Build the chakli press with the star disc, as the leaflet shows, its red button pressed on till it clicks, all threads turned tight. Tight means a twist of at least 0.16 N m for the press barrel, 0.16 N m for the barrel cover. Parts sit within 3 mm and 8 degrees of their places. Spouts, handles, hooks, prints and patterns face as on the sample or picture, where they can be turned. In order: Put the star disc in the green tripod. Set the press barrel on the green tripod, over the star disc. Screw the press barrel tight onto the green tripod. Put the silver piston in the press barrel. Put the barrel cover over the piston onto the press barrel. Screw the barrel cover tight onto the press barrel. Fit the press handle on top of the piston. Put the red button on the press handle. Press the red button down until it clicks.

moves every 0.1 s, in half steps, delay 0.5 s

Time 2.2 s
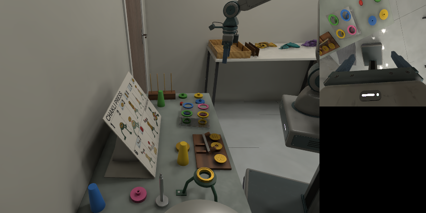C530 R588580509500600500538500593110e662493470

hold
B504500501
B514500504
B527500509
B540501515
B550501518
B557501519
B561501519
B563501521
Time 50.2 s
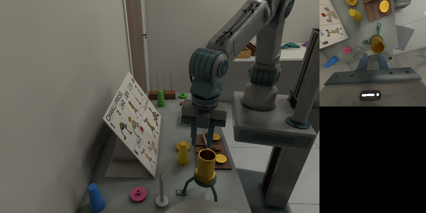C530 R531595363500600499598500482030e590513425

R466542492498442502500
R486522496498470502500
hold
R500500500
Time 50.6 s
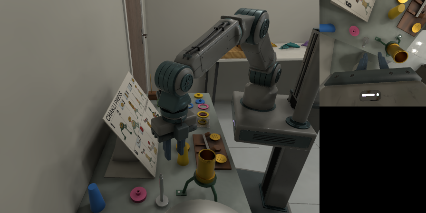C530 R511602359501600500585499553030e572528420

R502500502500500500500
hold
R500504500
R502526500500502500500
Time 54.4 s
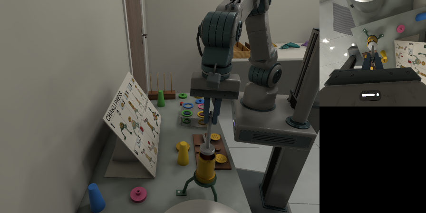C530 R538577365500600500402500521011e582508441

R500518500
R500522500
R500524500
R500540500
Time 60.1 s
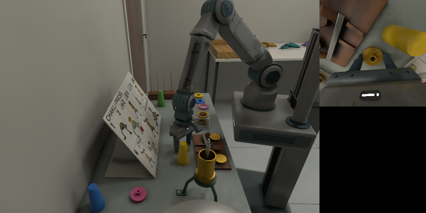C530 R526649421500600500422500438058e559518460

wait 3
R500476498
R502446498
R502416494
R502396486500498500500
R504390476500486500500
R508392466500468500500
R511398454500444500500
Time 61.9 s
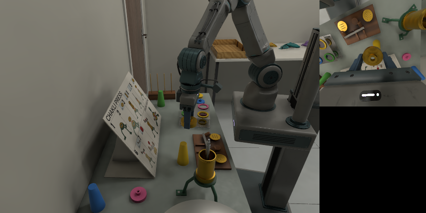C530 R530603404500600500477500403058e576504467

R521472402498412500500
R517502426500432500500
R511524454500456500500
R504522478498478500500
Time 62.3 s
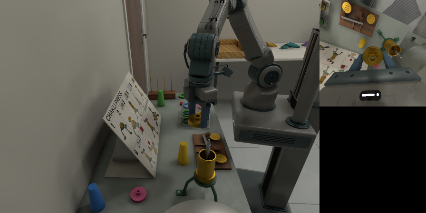C530 R534589384500600501547500412058e571508463

hold
R500500502500500500500
R500498502
hold
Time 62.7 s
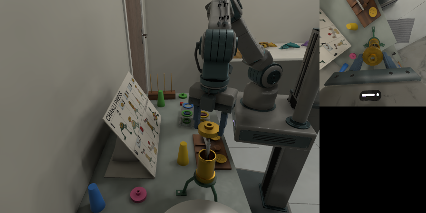C530 R538586366500600501588500452058e564516451

R500500500
R500512502
R498524504
R498530504
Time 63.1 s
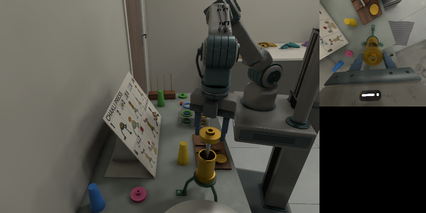C530 R538588365500600500590500457058e562519449

R500528502
R502528500
R502528500
R500538500
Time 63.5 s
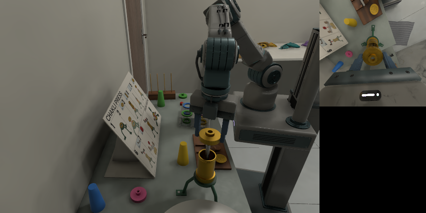C530 R538590365500600500590500457058e562519449

R500546502
R500540500
R502526500500506500500
R502512500500534500500
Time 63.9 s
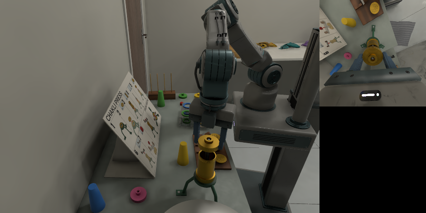C530 R538597365500600500590500457058e560520449

R500502502500566500500
R500502502500592500500
R500502502500606500500
R500502502500610500500
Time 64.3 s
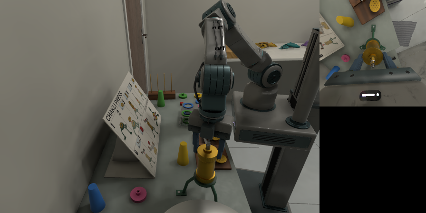C530 R538605365500600500590500457058e558523448

R500502502500612500500
R500502502500612500500
R500502502500612500500
R502502502500612500500
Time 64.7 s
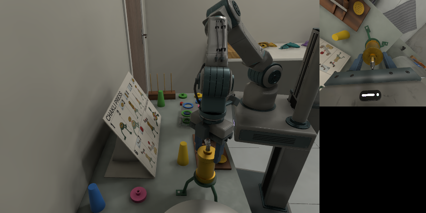C530 R538606365500600500556500417058e561521446

R502502502500612502500
R502502502500612502500
R502502502500612500500
R502502502500612500500
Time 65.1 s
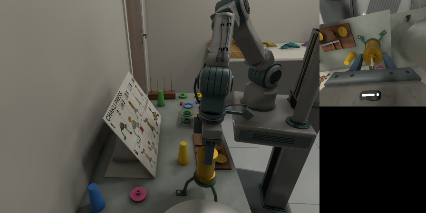C530 R538606365500600500476500403058e567517442

R502502502500612502500
R502502502500612502500
R502500502500610500500
R502500502500610500500
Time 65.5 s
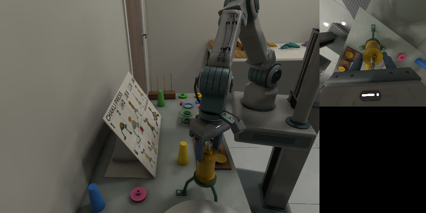C530 R538606365500600500412500453058e573514439

R502500502500612500500
R502500502500612500500
R500500502500612500500
R500500502500612500500
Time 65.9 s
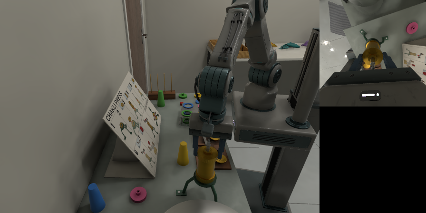C530 R538606365501600500406501534058e578513435

R500500502500612500500
R500500502500612500500
R500500502500612500500
R500500502500610500500
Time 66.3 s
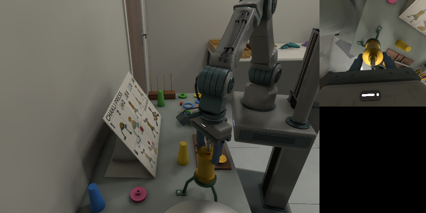C530 R538606365500600500462500592058e583512432

R500500502500610500500
R500500502500612500500
R500500502500612500500
R500500504500612500500
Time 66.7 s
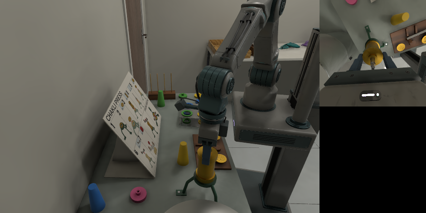C530 R538606365500600500543500590058e587512428

R498500504500610500500e526506476
R498500504500600500500
R498500504500584500500
R498500504500550500500
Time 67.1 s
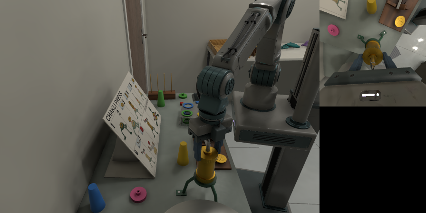C530 R538606364500600500596500529058e592512425

hold
hold
hold
R498500504502496500512
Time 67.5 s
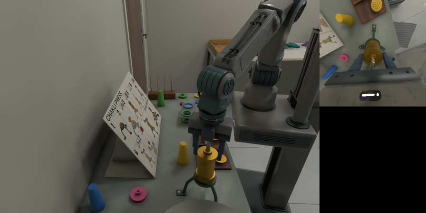C530 R538606364500600499589500454058e597513420

R498500504500488500500
R500500502500460500500
R502500500500430500500
R502500498500408500500
R500500498500396500500
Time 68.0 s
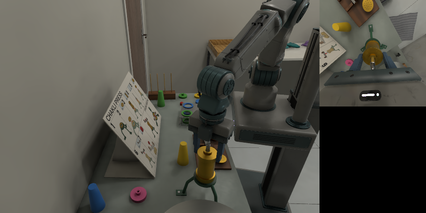C530 R538606364500600500581500442058e598513419

R500498500500390500500
R500498500500388500500
R502500500500388500500
R502500500500388498500
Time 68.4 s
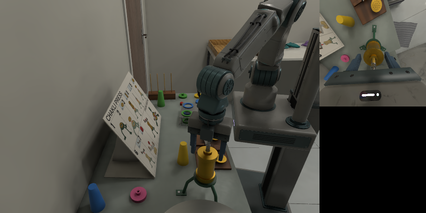C530 R538607365500600500594500467070e597513421

R502500500502388498500
R500500500500388500500
R500500500500388500500
R500500502500390500500
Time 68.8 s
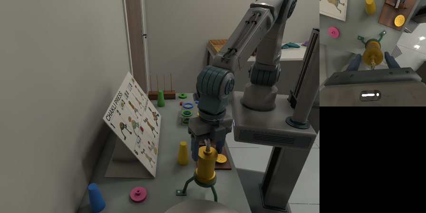C530 R538606365500600500589500545070e592512425

R500500502500390500500
R500500500500388500500
R500500502500388500500
R500500502502388500500
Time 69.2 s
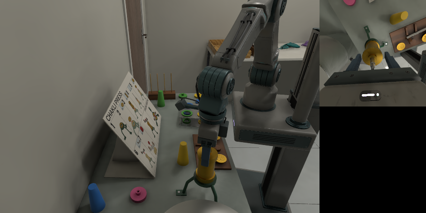C530 R538607365500600500526500596070e587512428

R500500502502388500500
R500500500500388500500
R500500500500390500500
R500500500500390500500
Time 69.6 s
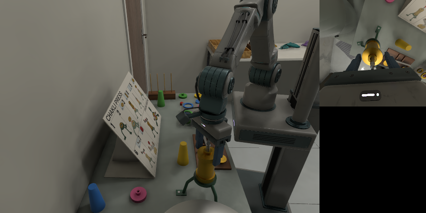C530 R538607365500600500446500584070e583512432

R500500500500388500500
R500500500500388500500
R500500500500388500500
R500500500500388500500
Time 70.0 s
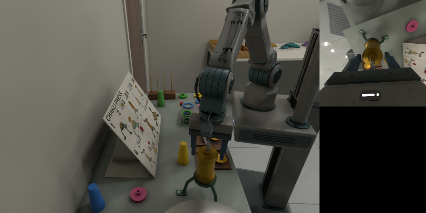C530 R538607365500600500401500517070e577513436

R500500500500390500500
R500498500500390500500
R500500500500388500500
R500500500500388500500
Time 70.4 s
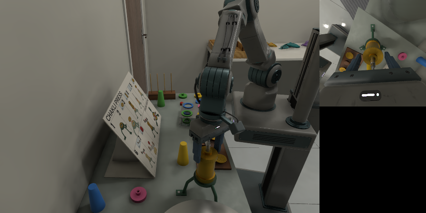C530 R538607365500600500421500438070e572515440

R500500500500388500500
R500500500500390500500
R500500500500402500500
R500500500500418500460
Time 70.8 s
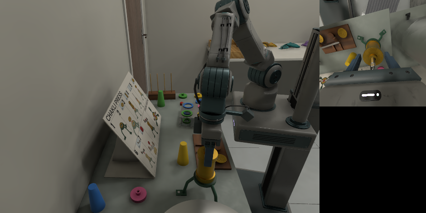C530 R538607365500600500493500400070e566517443

R500500500500454500460
R500500500500494500460
R500500500500536500490
R500500500500568500490
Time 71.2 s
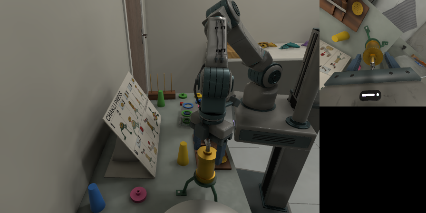C530 R538607365500600500569500428070e560522447

R500500502500592500490
R500500502500606500500
R500500502500612500500
R500500502500612500500
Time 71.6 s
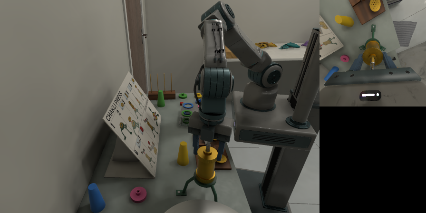C530 R538607365500600500590500456058e557524448

R500500502500612500500
R500500502500612500500
R500500502500612500500
R500500502500612500500
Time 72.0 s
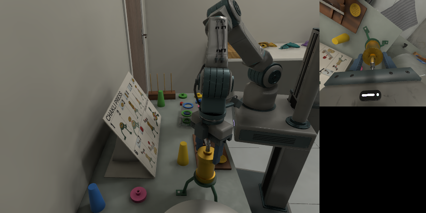C530 R538607365500600500547500412058e562520445

R500500504500612500500
R500500504500610500500
R502500504500610500500
R502500504502612500500
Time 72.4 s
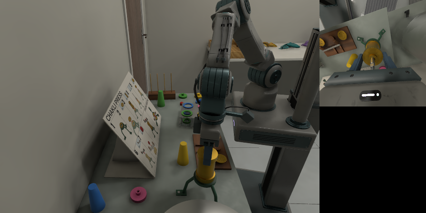C530 R538607365500600500466500406058e568516442

R502500504502612500500
R502500504502612500500
R502500502502612500500
R502500502502612500500
